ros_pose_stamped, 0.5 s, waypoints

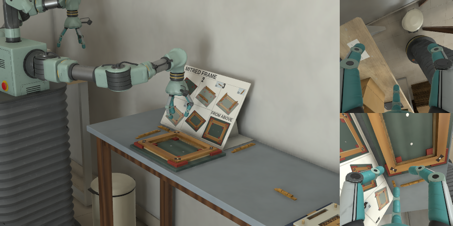R 404 -619 128, 1 0 -100, -58 81 0, 63, tips 0 -39 147, 34 20 146, -34 20 147. L 520 243 292, 0 0 -100, 0 -100 0, 142, tips 0 82 147, 71 -41 147, -71 -41 147. Base. Camera -1089 -1974 816, 69 65 -32, 68 -73 1
right_pose: {position: {x: 0.4035, y: -0.6187, z: 0.1281}, orientation: {x: -0.306, y: 0.952, z: 0.000, w: 0.004}}
right_gripper: {position: 0.0627}
right_thumb: {thumb_x: 0.0000, thumb_y: -0.0393, thumb_z: 0.1466}
right_index: {index_x: 0.0341, index_y: 0.0196, index_z: 0.1464}
right_middle: {middle_x: -0.0341, middle_y: 0.0198, middle_z: 0.1467}
left_pose: {position: {x: 0.5200, y: 0.2426, z: 0.2920}, orientation: {x: 1.000, y: 0.000, z: 0.000, w: 0.000}}
left_gripper: {position: 0.1421}
left_thumb: {thumb_x: 0.0000, thumb_y: 0.0820, thumb_z: 0.1466}
left_index: {index_x: 0.0711, index_y: -0.0411, index_z: 0.1465}
left_middle: {middle_x: -0.0711, middle_y: -0.0410, middle_z: 0.1465}
base: {forward: 0.0000, left: 0.0000, turn_left: 0.000}

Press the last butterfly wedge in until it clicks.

right_pose: {position: {x: 0.3840, y: -0.6378, z: 0.1598}, orientation: {x: -0.306, y: 0.952, z: 0.001, w: 0.002}}
right_gripper: {position: 0.0640}
right_thumb: {thumb_x: 0.0000, thumb_y: -0.0394, thumb_z: 0.1465}
right_index: {index_x: 0.0347, index_y: 0.0201, index_z: 0.1463}
right_middle: {middle_x: -0.0348, middle_y: 0.0203, middle_z: 0.1466}
left_pose: {position: {x: 0.5210, y: 0.2415, z: 0.2914}, orientation: {x: 1.000, y: 0.000, z: -0.001, w: -0.001}}
base: {forward: 0.0000, left: 0.0001, turn_left: 0.000}
